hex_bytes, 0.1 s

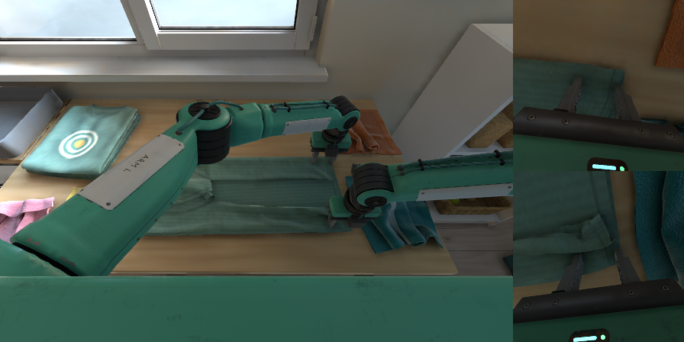R 240 592 240, 0 100 0, 100 0 0, 48. L 226 591 464, 0 100 1, 100 0 -4, 48. Base. Head 0 54. Camera 1358, 0 81 58, 100 0 0

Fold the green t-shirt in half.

8028037E98008008009018057FE7FE800800800907800800800800800
